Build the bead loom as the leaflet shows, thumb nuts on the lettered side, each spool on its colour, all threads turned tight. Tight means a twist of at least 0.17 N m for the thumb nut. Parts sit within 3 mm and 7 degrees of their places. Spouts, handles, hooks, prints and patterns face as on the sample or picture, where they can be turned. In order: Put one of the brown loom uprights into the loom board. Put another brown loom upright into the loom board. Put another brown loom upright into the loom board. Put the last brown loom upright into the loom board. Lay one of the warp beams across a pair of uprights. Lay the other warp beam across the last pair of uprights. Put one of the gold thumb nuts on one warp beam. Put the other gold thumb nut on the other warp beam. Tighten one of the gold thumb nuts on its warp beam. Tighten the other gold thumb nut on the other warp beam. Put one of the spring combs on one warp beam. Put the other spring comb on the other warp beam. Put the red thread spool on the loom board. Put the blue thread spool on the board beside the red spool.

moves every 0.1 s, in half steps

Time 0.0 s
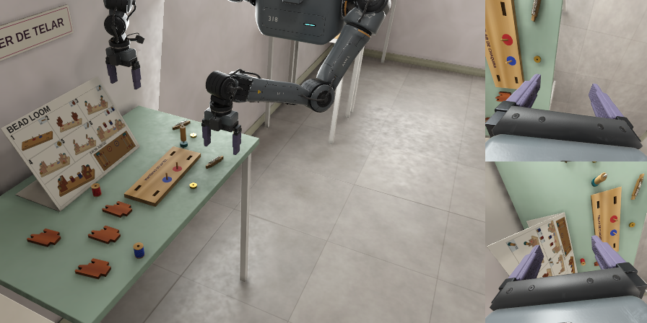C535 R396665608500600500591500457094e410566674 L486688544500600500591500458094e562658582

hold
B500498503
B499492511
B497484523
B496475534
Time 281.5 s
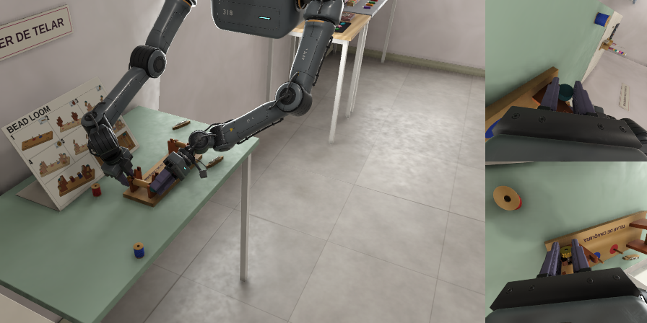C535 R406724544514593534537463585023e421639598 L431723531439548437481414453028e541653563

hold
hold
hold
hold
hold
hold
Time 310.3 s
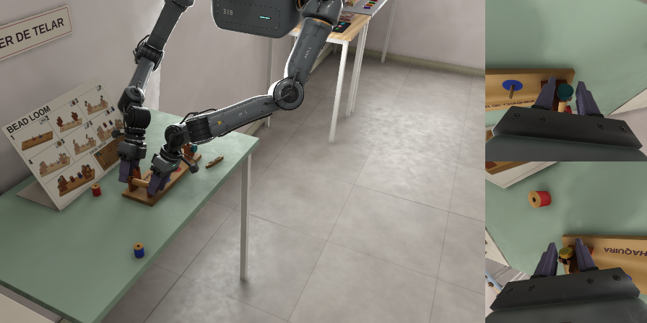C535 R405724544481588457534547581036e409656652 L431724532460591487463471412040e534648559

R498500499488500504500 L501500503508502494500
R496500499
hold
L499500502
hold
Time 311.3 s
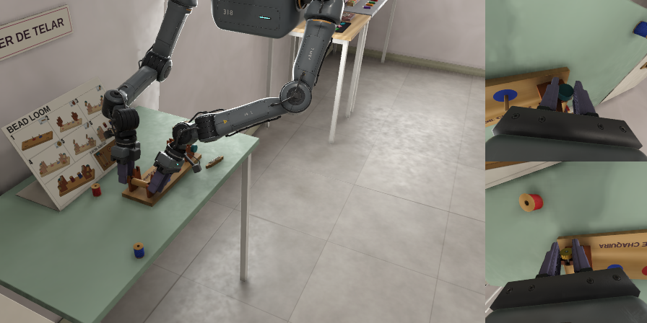C535 R404724544494599486540515591025e419659636 L430724532450579464467444424029e542650558

R501500504555500477500e560470351 L501498498453500520500
R506500502553500476500 L501500496453500520500
R508500503550500479500 L501500496457502519500
R508498501545498482500 L501498498462502517500
R506498502532500486511 L500498500473500512512
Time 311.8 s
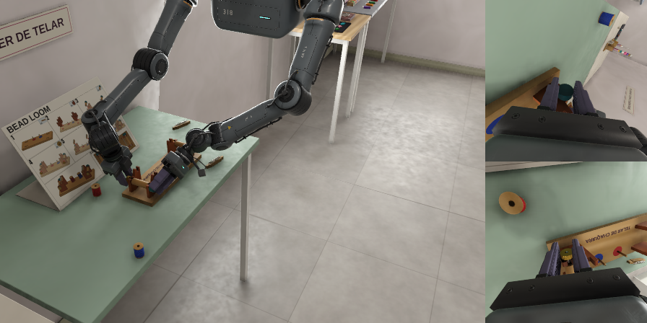C535 R405724545513594531537466586025e422643602 L431723531439550438480415451029e540650559

R504498501515500493500 L497498501487500506500
R502498501
L500500500
R501500498490500503500 L503502499506500496500
R499502497475500510500 L502504501520500490500
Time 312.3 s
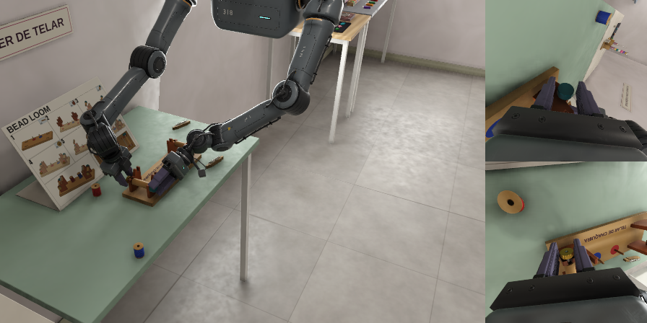C535 R405723545513595530537468587036e421640600 L430723531440551439479416451041e539650560

R496504499462502517500 L502504501533500484500
R496502499454502522500 L499502502540500482500
R496500499450500523500 L499502502545500482500
R496500499447500524500 L501502504547502480500
R498500495445500523500 L501502503548502478500e477496505
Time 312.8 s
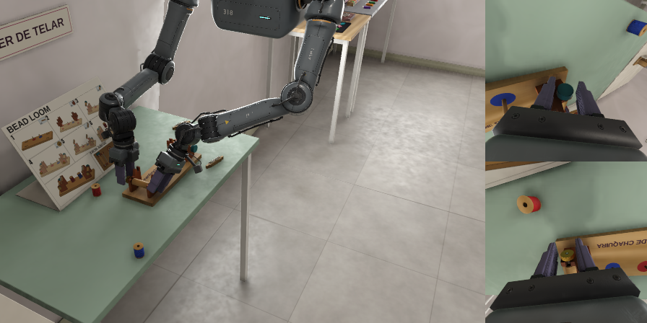C535 R404724544492599485540517590036e422658629 L430724532451580465467446423041e543650558

R504500495446498521500 L502502505546500478500
R504498495451498519500 L501500503541500480500
R501498498461498514487 L502502507532502486486
R498498499478498507500 L501500504517502493500
hold
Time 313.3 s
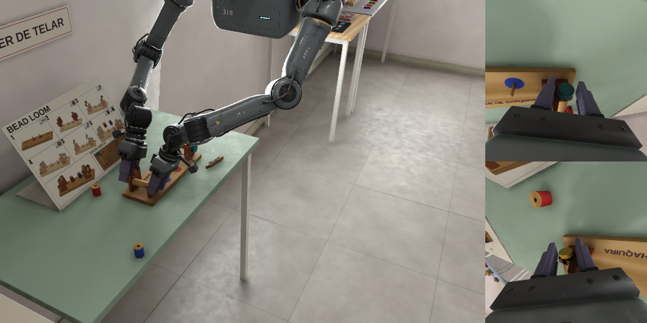C535 R405723543481587454534550580030e407655655 L431724533461592490462474411041e532647559

hold
R498502499 L500500500
hold
R498502499507502498500 L498500499493500502500
R497504501522502493500 L499500497480500508500
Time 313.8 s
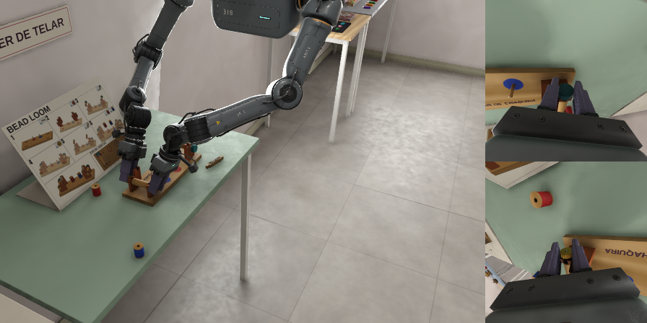C535 R404723543482589458536546581024e408655654 L430724532460591486462470413029e533647559

R499504502537500485500 L499500496469500515500
R499504504547500480500 L499500496460500518500
R499502504552502478500e578504355 L499498496455500518500
R501500504555502477500e576484348 L501498498455500520500
R506500502553500476500 L501498498455500520500
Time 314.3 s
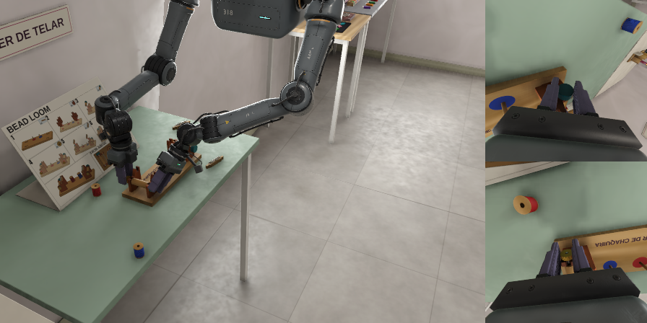C535 R404724544500600501541499591024e425657624 L430723532446571454471433431029e543650557

R508498503553498476500e502434374 L501500498455502518500
R506498502548498478500 L499498497460502518500
R506498500540500482512 L499498497465500515512
R504496501525500490500 L498498499480500510500
L497500501492502504500
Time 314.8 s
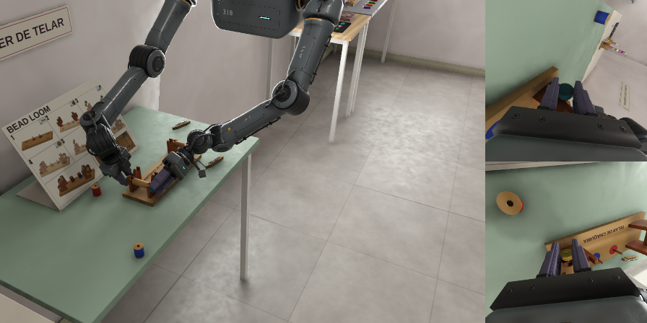C535 R405723545515592535537462585024e420639598 L430723531438547437481413454031e538650560

R502500501
R500500500497500501500 L500502500501500498500
R499502497483500507500 L500502500515500493500
R497502497468502514500 L500502500528500486500
R496504501457502519500 L502502501538500483500
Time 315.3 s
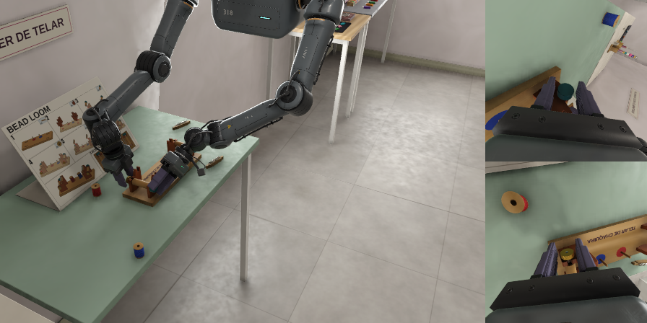C535 R405724544510597523539475589036e423646605 L430723531441556442476419446041e541650558

R494502498452500523500 L501504504543500481500
R496500499447500524500 L501502504545500480500
R499500497445500523500 L501502503548500478500
R501500496445498523500 L501502503548500478500
R502498494449498520500 L501502504545500482500e451486506
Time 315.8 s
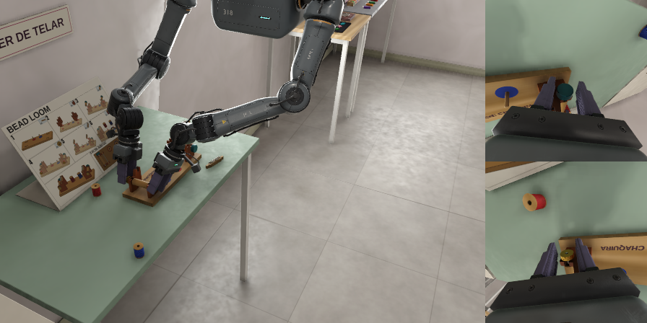C535 R404724544487596475538528588036e416659642 L431724532454585473465455418041e540650559

R501498496455498518486 L501500504538502483486
R501498498471500511500 L503500503523502489500
R497500501488500504500
L502502501503500499500
hold
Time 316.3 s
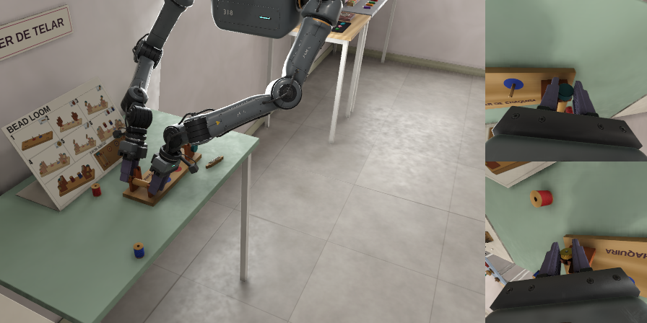C535 R405723543480587454534550580025e407655655 L431724532461592490462474411029e532647559

hold
hold
R498502499513500494500 L499498497488500504500
R497502501530500487500 L498498495473500512500
R497502501545502482500 L500500494462500517500
R497502503552502478500e573512362 L499500496455500518500
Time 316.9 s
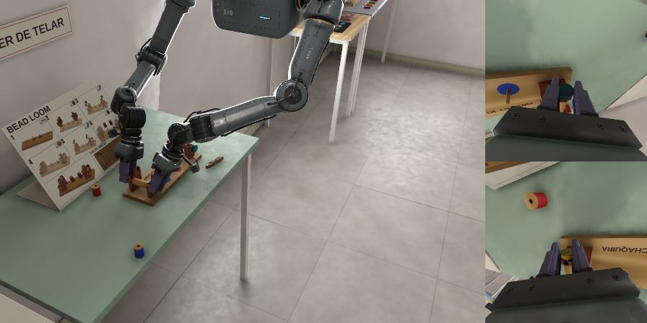C535 R405724544486594468537535586025e415658643 L430724532456587478464460416029e539649558

R497500503555502477500e579492345 L501498496453500520500
R501500503555500477500e560468351 L501498498455500520500
R508500503555500477500 L501500498455500520500
R508500501550500477500 L501500498457502519500
R508498501545500480512 L500498500460502518511
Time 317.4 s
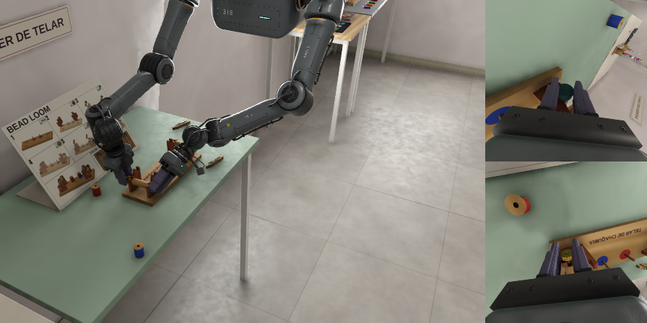C535 R404724545509597522539476589024e424647607 L430723531442558443476421444029e541649557

R508498503531500485500 L500498500473502512500
R504498501513500494500 L499498502488502504500
hold
L497500501500500500500
hold
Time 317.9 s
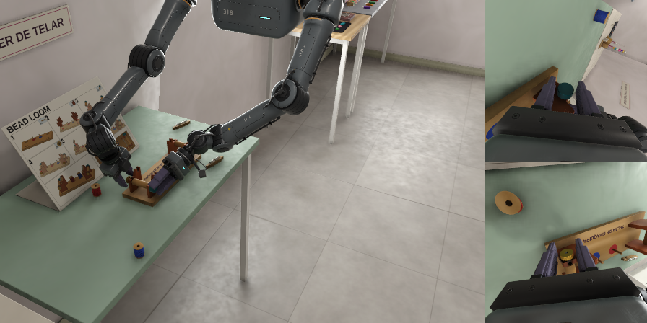C535 R405724545515592535537462585036e420638598 L430723531438547437481413455040e538650560

hold
hold
hold
R501500498485500507500 L502502501515500494500
R499502497467500516500 L502504501530500487500
